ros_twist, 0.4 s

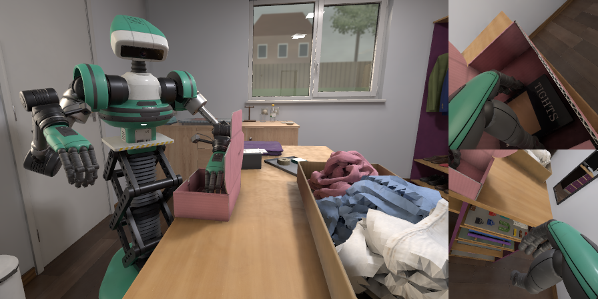R 460 -341 937, 3 -1 -100, 93 35 2, 36, tips 14 21 124, 21 72 125, 4 73 125, -12 73 122, -27 75 109. L 518 24 816, 1 -1 -100, -60 80 -2, 96, tips 15 12 123, 21 -102 126, 4 -106 125, -12 -106 122, -28 -105 102. Base. Camera 1120 -455 1131, -73 65 -21, 66 75 -1

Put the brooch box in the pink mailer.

right_twist: {linear: {x: 0.000, y: 0.000, z: 0.000}, angular: {x: 0.00, y: 0.00, z: 0.00}}
right_gripper: {position: 0.036}
right_thumb: {thumb_x: 0.000, thumb_y: 0.000, thumb_z: 0.000}
right_index: {index_x: 0.000, index_y: 0.000, index_z: 0.000}
right_middle: {middle_x: 0.000, middle_y: 0.000, middle_z: 0.000}
right_ring: {ring_x: 0.000, ring_y: 0.000, ring_z: 0.000}
right_little: {little_x: 0.000, little_y: 0.000, little_z: 0.000}
left_twist: {linear: {x: -0.004, y: 0.000, z: 0.078}, angular: {x: 0.00, y: 0.00, z: 0.00}}
left_gripper: {position: 0.096}
left_thumb: {thumb_x: 0.000, thumb_y: 0.000, thumb_z: 0.000}
left_index: {index_x: 0.000, index_y: 0.000, index_z: 0.000}
left_middle: {middle_x: 0.000, middle_y: 0.000, middle_z: 0.000}
left_ring: {ring_x: 0.000, ring_y: 0.000, ring_z: 0.000}
left_little: {little_x: 0.000, little_y: 0.000, little_z: 0.000}
cmd_vel: {linear: {x: 0.000, y: 0.000}, angular: {z: 0.000}}
